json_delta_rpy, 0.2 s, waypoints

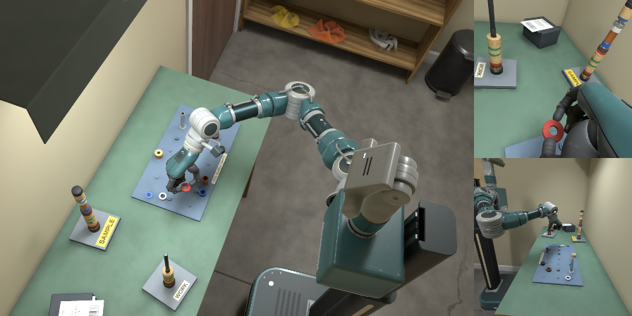R 508 -123 138, -24 24 -94, 73 68 -1, 14, tips 17 26 107, 18 66 108, 6 44 67, -10 42 59, -21 41 53. Camera 335 460 1332, 3 -52 -85, -97 -22 10

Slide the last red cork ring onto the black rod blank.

{"arm": {"position": {"x": -2.1, "y": 42.5, "z": 34.5}, "rotation": {"roll": 0.5, "pitch": -0.2, "yaw": -4.5}, "grip": 0.00, "thumb": {"thumb_x": 0.0, "thumb_y": 3.0, "thumb_z": -2.0}, "index": {"index_x": 1.0, "index_y": -6.0, "index_z": -3.0}, "middle": {"middle_x": 0.0, "middle_y": 0.0, "middle_z": -1.0}, "ring": {"ring_x": -0.3, "ring_y": 0.3, "ring_z": -0.1}, "little": {"little_x": 0.0, "little_y": 0.0, "little_z": -1.0}}}
